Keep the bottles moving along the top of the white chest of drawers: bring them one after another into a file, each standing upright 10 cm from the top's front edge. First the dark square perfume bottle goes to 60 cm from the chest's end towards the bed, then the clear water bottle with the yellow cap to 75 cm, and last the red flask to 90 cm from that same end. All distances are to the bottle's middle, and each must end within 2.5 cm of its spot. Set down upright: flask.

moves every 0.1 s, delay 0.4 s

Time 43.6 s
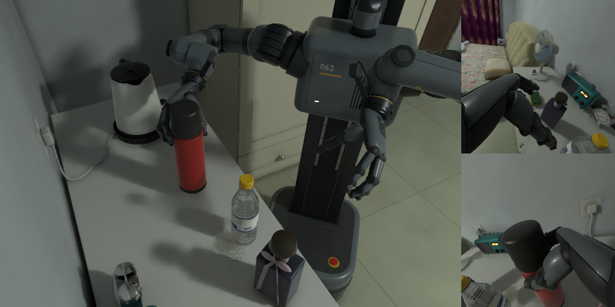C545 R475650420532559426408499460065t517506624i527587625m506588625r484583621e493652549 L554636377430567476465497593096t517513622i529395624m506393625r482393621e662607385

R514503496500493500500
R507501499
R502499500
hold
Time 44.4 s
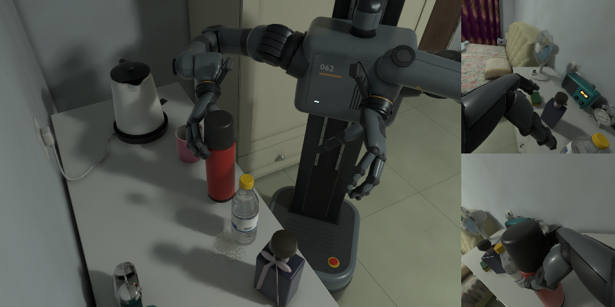C545 R492653415551559437422500438065t517506624i527587625m506588625r484583621e489651546 L554636377430567476465497593096t517513622i529395624m506393625r482393621e662607385

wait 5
R500504501
R499508502499500501500
R499510502
R500510502
R500508501
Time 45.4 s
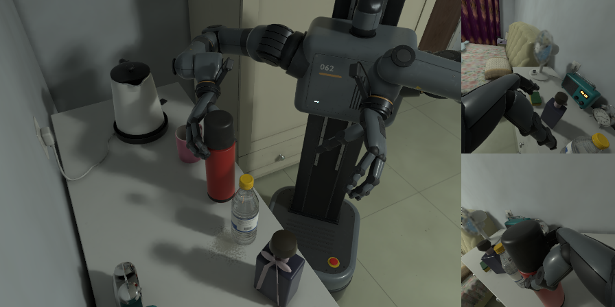C545 R492653415550559437422500438065t517506624i527587625m506588625r484583621e489651546 L554636377430567476465497593096t517513622i529395624m506393625r482393621e662607385

R500505501
R500503501
hold
hold
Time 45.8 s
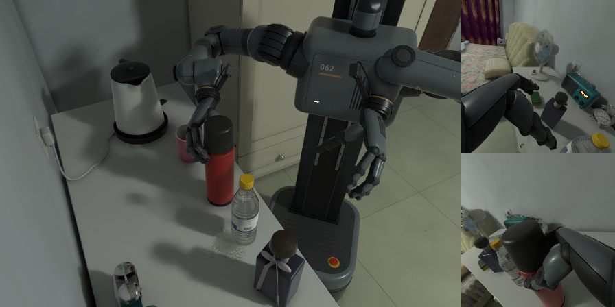C545 R492658415550558436422499438065t517506624i527587625m506588625r484583621e491653547 L554636377430567476465497593096t517513622i529395624m506393625r482393621e662607385

hold
hold
hold
hold
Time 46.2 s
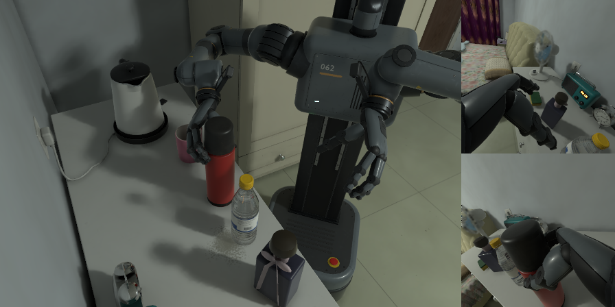C545 R492659416550558436422498438065t518506624i527587625m506588625r484582621e492653548 L555636378430567476465497593096t517513622i529395624m506393625r482393621e662607385

hold
hold
hold
hold
hold
Rt502541491m500488498r500495500
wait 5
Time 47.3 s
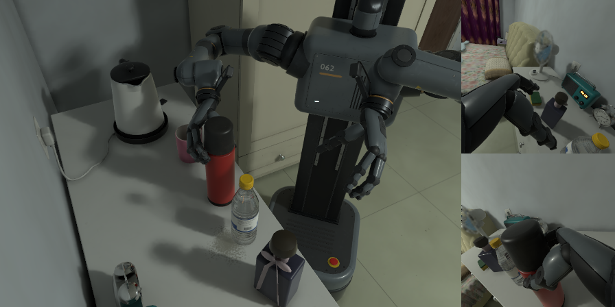C545 R492659416550558436422498438065t519506624i527587625m506588624r484582621e492653548 L555636378430567476465497593096t517513622i529395624m506393625r482393621e662607385

Rt501541491i498476497
hold
Rt500521499i499488500m500494500r500497500
Rt501500500i500500501m500499500r500499500
R499501499t501499500i500501500m500501500r500501500
Rt500499500i500502500m500502500r500502500
R500501500500500500500i500502500m500503500r500503500
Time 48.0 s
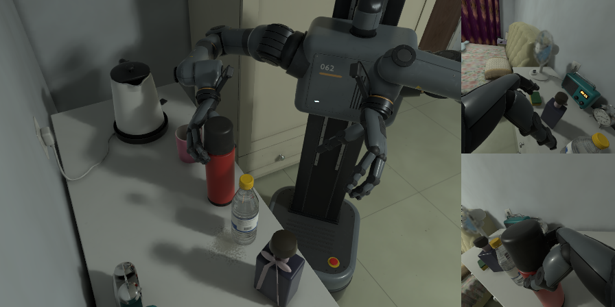C545 R492659416550558436422498438065t518506623i527587625m506588624r484582621e492653548 L555636378430567476465497593096t517513622i529395624m506393625r482393621e662607385

Rt500499500i500503500m500503500r500503500
Rt499492500i501508500m500508500r499511500
R499500501t499487499i501512500m500512500r499514500
R495498505t499486498i501511499m500514500r499515500
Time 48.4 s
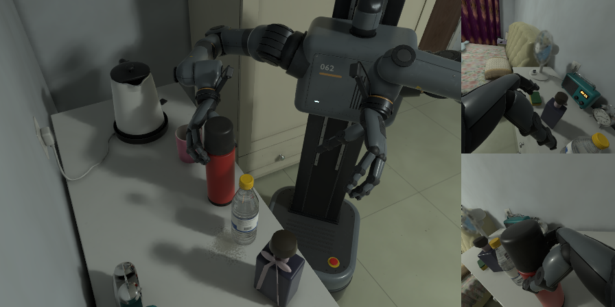C545 R492659415550558436422499438070t519502623i527589625m506589625r484583621e492653548 L554636378430567476465497593096t517513622i529395624m506393625r482393621e662607385

R490496511t499492498i501508498r499513500
R483495518
R478493523e524518506
R477484525e520518503
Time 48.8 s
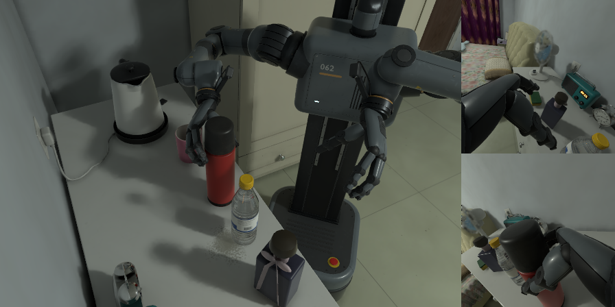C545 R492659416550558436422498438087t518494623i528598625m506597625r483594621e492653548 L554636378430567476465497593096t517513622i529395624m506393625r482393621e662607385

R480474524e510508502
R484468522e502509497
R488467519e497509493
R493474514
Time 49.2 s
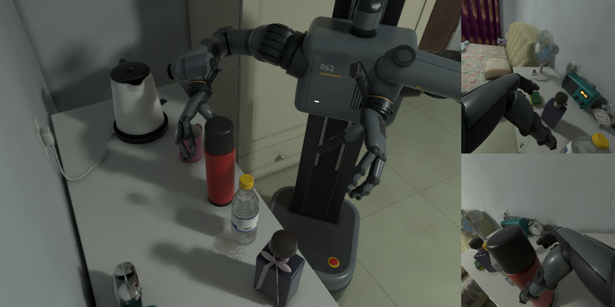C545 R485657423550559436422498438096t517487622i529602625m506607625r482607621e500657551 L554636378430567476465497593096t517513622i529395624m506393625r482393621e662607385

R497482508
R499490503
R500497501
hold
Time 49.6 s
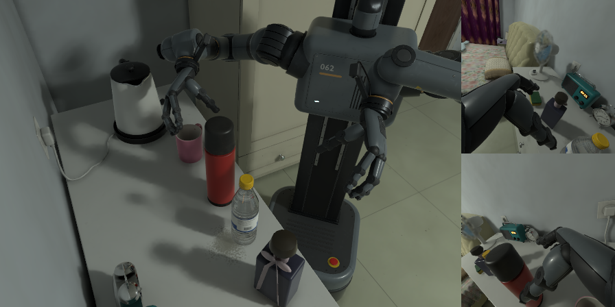C545 R477644433550558436422498438096t517486621i529602625m506607625r482607621e502661550 L554636377430567476465497593096t517513622i529395624m506393625r482393621e662607385

hold
hold
hold
hold
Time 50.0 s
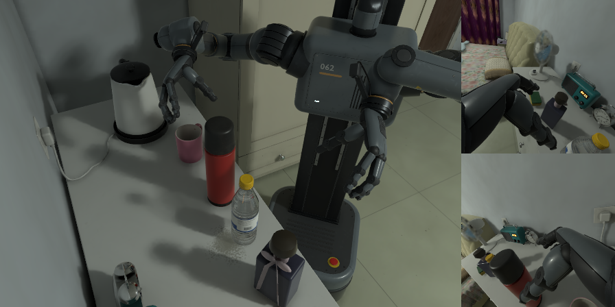C545 R476639435550558436422499438096t517486621i529602625m506607625r482607621e501660550 L554636377430567476465497593096t517513622i529395624m506393625r482393621e662607385

hold
hold
hold
hold
